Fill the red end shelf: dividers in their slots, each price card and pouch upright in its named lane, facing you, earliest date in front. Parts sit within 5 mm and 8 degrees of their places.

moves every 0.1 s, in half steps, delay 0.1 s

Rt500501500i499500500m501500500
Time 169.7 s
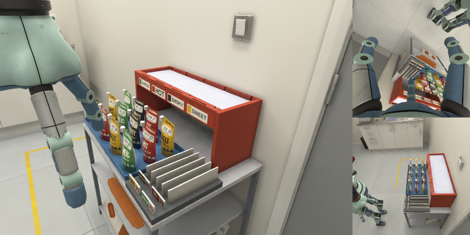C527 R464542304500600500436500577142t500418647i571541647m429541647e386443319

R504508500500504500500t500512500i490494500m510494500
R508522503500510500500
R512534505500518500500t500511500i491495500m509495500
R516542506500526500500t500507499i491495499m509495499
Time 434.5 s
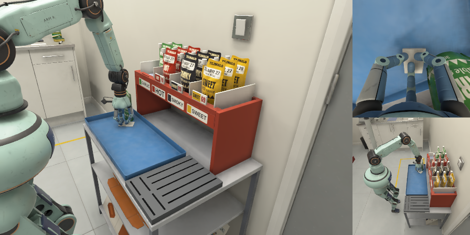C527 R432640513500600500552500585015t500484647i514508647m486508647e417499476

R495508473m499500500
R495506471
R495506469
R495506471i502500501m497500501
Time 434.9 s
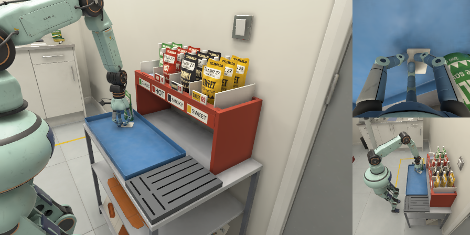C527 R431640508500600500552500585013t500484647i512508646m488508646e418497475

R495506471i503500501
R497504472i503500502m496501502
R496498478i504501502
R497492488m496501502
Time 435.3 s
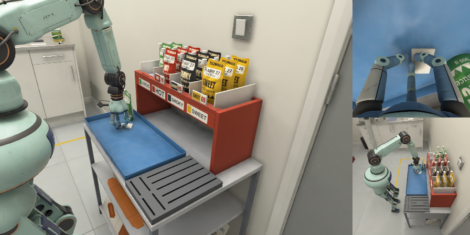C527 R430640502500600500552500585014t500484647i513507646m487508646e419495474

R501486494
R502482498i500501500m501500500
R500488500i499500499m502500499
hold
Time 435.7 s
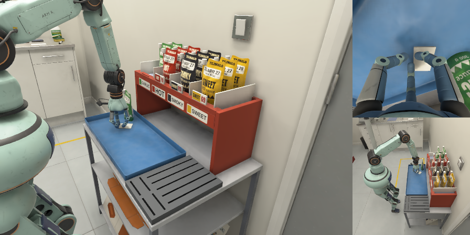C527 R430637501500600500552500585018t500484647i515509647m485508647e419493473

hold
hold
R502498502500496500500t500488500i510506500m490506500
R502498504500492500500t500476500i520512500m479512500
R504498504500492500500t500469500i529517500m470517500
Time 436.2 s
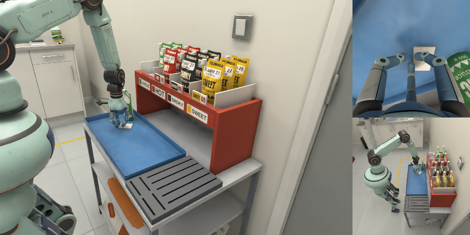C527 R430636501500600500551500586019t500482647i515509646m485509646e418492473

R503500506500492500500t500475500
R503500506500490500500
R501498506500490500500
R503498506500492500500m498501500
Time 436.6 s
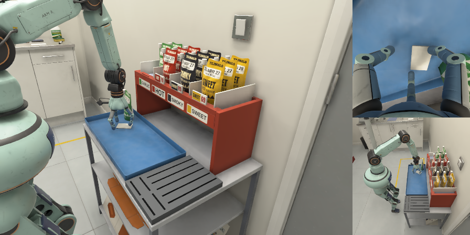C527 R431636502500600500545500589082t500451647i542525647m457525647e419492473

R504500504500492500500
R504500504500492500500
R503498506500492500500
R503498506500490500500
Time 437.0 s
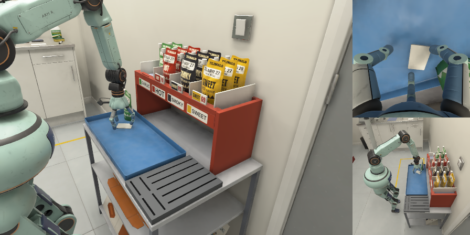C527 R431636503500600500539500592086t500449647i544526646m455526647e419493473

R501498506500490500500
R501500506500492500500
R503500506500492500500
R504498504500492500500
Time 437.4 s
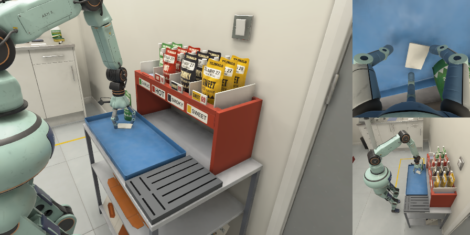C527 R432636505500600500533500595086t500449647i544526646m455526647e418493473

R504498504500492500500
R503498506500490500500
R503500506500490500500
R503500506500492500500
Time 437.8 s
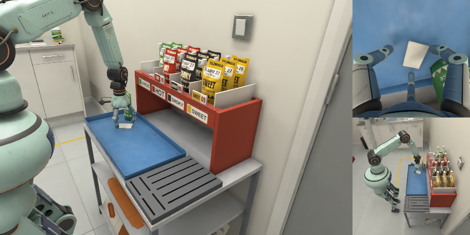C527 R433635506500600500526500597086t500449647i544526646m455526647e419493473

R504498504500492500500
R502498504500490500500
R501498506500490500500
R503500506500492500500
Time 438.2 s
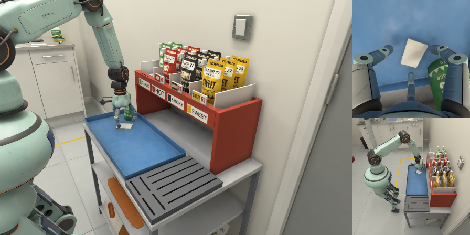C527 R433635507500600500519500598086t500449647i544526646m455526647e419493473

R503500506500492500500
R504498504500492500500
R504498504500492500500
R503498506500492500500
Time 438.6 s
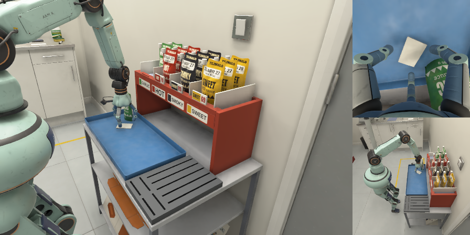C527 R434635509500600500513500599086t500449647i544526646m455526647e419494473

R503498506500490500500
R503498506500490500500
R503500506500492500500
R502500504500492500500
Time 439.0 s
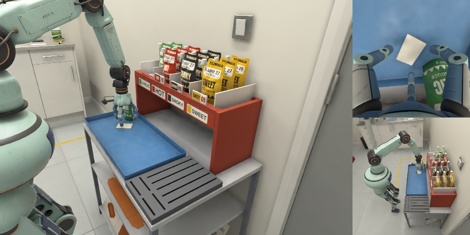C527 R435634510500600500506500600086t500449647i544526646m455526647e419494473

R502498504500492500500
hold
hold
hold
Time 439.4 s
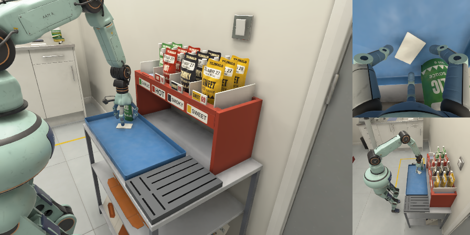C527 R435634511500600500501500600086t500449647i544526646m455526647e419494473

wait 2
R498512502
R496522502
R498526502
R498522502
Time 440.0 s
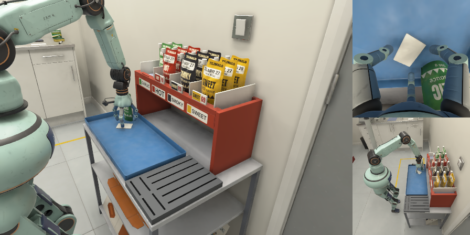C527 R435637511500600500501500600086t500449647i544526646m455526647e419496474

R500518500
R500516498
hold
R500502500
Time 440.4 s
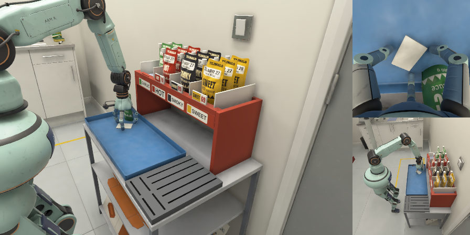C527 R435641511500600500501500600086t500449647i544526646m456526646e419500475

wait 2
Rt500505499i495497500m504497500
hold
Rt500505500
Rt500505500i496497500m505498500
Rt500505500i496498500m505498500
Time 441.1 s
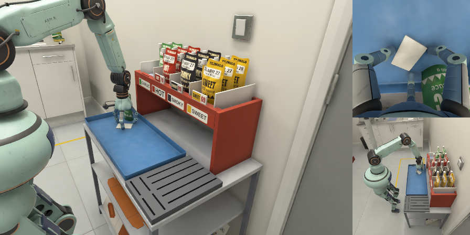C527 R435641511500600500501500600079t500454646i541524646m458524646e419500475

Rt500505500i496498500
Rt500505500i496498500m504498500
Rt500505500i496498500m504497500
Rt500505500i496498500m504497500
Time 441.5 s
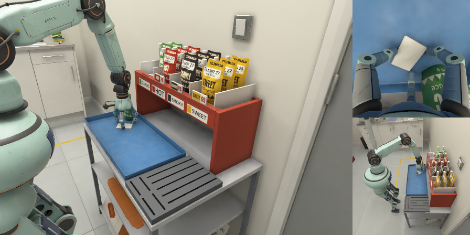C527 R435641511500600500501500600070t500459646i538522646m461523646e419500475

Rt500499500i496498500m504497500
Ri496497500m504497500
hold
Rt500501500i500499500m500499500
Rt500505499i496497499m504498499
Rt500507499i494496499m507496499
hold
R500500500t500507499i494496499m506496499
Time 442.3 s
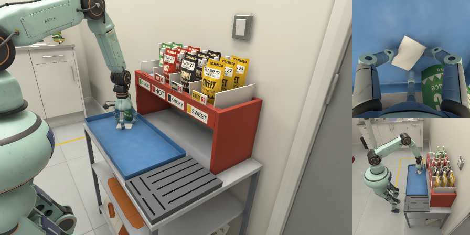C527 R435641511500600500501500600063t500461646i533520646m466521646e419500475

R500494500m505496499
R498490500t500507499i495495499m505495499
R498488500t500505499i495496499m504496499
R498488498t500505499i496497499m504497499
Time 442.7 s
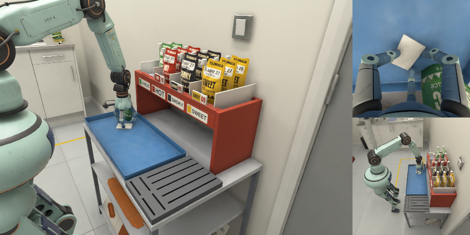C527 R435640511500600500501500600050t500467646i528517645m471517645e419499475

R498486498t500504500i496498500m504498500
R500488498t500502502i499499502m501499502
R500494500t500501502i499499502m501500502
Rt500502501i498499501m502499501
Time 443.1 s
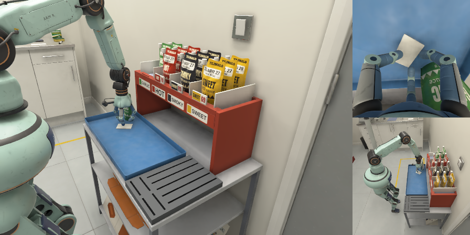C527 R434637511500600500501500600041t500471645i524514645m475514645e419496474

R500500500t500505500i496498500m504498500
Rt500505500i496498500m504498500
Rt500505500i496498500m504498500
Rt500505500i496498500m504498500
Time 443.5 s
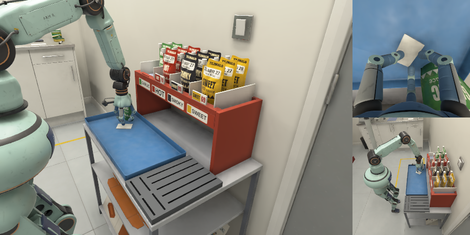C527 R434637511500600500501500600035t500475647i522513646m477513646e418496474

Rt500505500i496498500m504498500
Rt500505500i496498500m504498500
Rt500505500i496498500m504498500
Rt500505500i496497500m504497500
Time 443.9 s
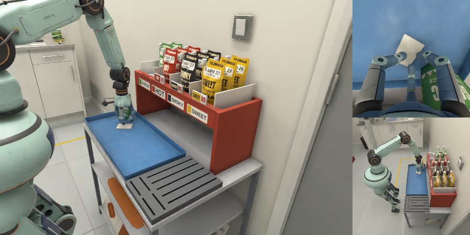C527 R434637511500600500501500600024t500481647i517510646m482511646e419496474

Rt500505500i496497500m504497500
Rt500505500i496497500m504497500
Rt500505500i496498500m504498500
Rt500505500i496498500m504498500
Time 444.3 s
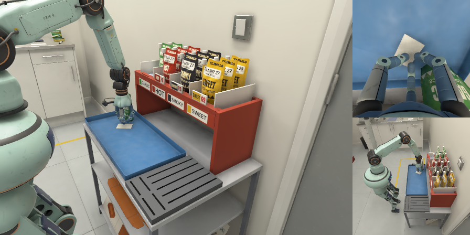C527 R434637511500600500501500600013t500487647i513507647m486508647e419496474

Rt500505500i496498500m504498500
Rt500505500i496497500m504497500
Rt500499500i502501500m499501500
R500500498500494500500t500482500i514508500m487507500
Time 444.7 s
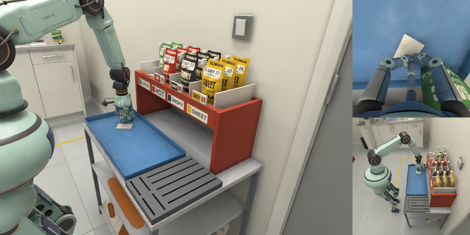C527 R434637511500600500501500600003t500493647i509505647m490506647e419496474

R499498494500488500500t500473500i524514500m477514500
R499498490500484500500t500464500i529517500m471517500
R497498488500480500500
R497498488500478500500
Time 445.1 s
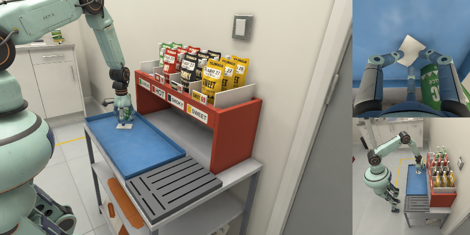C527 R434636509500600500493500600048t500468647i528516647m472516647e419496474

R499498488500478500500
R499498488500478500500
R499498490500478500500
R501498492500478500500
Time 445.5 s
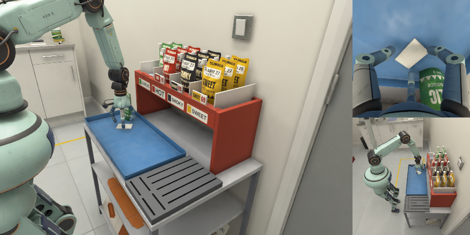C527 R434636507500600500476500597077t500453647i540523647m459524647e419494473

R501498494500478500500
R500498496500478500500
R500500496500476500500
R500500496500476500500
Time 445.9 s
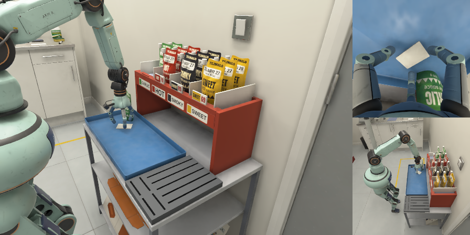C527 R434635505500600500460500592077t500453647i540523647m459524647e419493473

R500498496500478500500
R500498498500478500500
R500500498500478500500
R500500498500478500500
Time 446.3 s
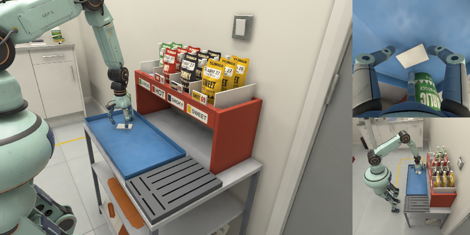C527 R434635505500600500444500583077t500453647i540523647m459524647e420493472

R500500498500478500500
R502500500500478500500
R502500500500478500500
R502500500500478500500
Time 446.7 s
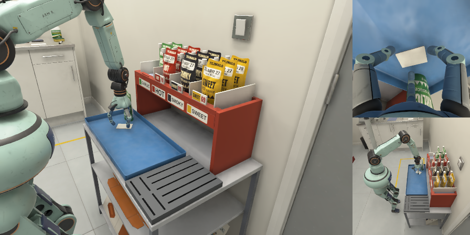C527 R434635504500600500431500572077t500453647i540523647m459524647e420493472

R502500502500478500500
R502500502500478500500
R502500502500478500500
R502498502500478500500
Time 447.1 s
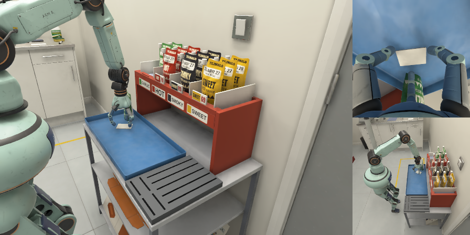C527 R435635505500600500419500559077t500453647i540523647m459524647e420493472

R502498502500478500500
R502500504500478500500
R502500504500478500500
R504500504500478500500
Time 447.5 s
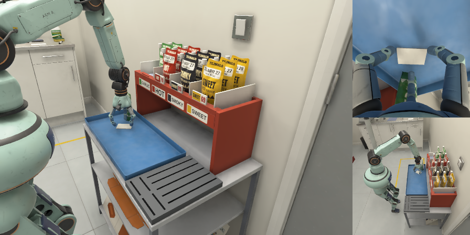C527 R435635505500600500410500545077t500453647i540523647m459524647e420493472

R504500504500478500500
R502500502500478500500
R502500502500478500500
R504500504500478500500
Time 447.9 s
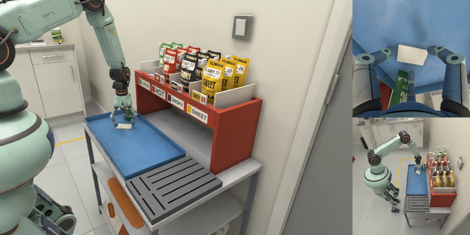C527 R436635506500600500404500529077t500453647i540523647m459524647e420493472

R504502504500478500500
R502502504500476500500
R501500506500478500500
R503498506500482500500
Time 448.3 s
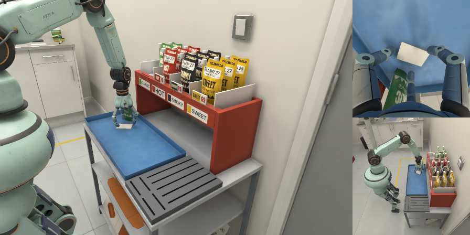C527 R436635507500600500401500511077t500453647i540523647m459524647e420494472

R504500504500486500500
R502500500500490500500
R500500500
hold
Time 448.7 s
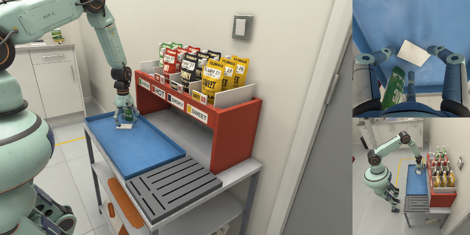C527 R437635508500600500400500500077t500453647i540523647m459524647e420494472

hold
hold
R500510500
R500520498
R500522498500498500500
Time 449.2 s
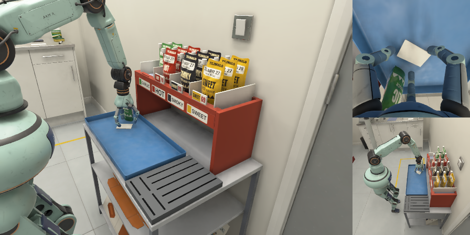C527 R437636508500600500400500500077t500453647i540523647m459524647e420495473

R500518500
R500516500
R500512500
R500508500
